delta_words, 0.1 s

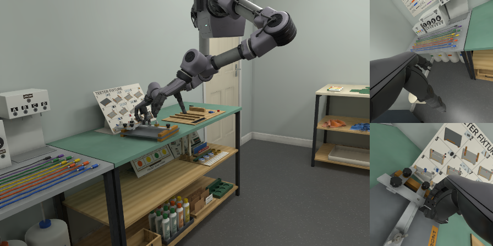R -292 461 1849, 0 100 0, -89 0 46, 25, tips 15 26 124, 22 66 125, 5 67 125, -12 42 56, -28 40 51. L -70 263 1155, 0 100 0, 99 0 17, 96, tips 15 12 123, 26 -105 124, 5 -106 125, -16 -106 122, -40 -102 103. Base. Camera 541, -1 26 97, 100 4 0

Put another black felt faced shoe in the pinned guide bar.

R left 1 down 1 away 2 close 15t502517495i499491497m500492497r500499500l500500500 L right 0
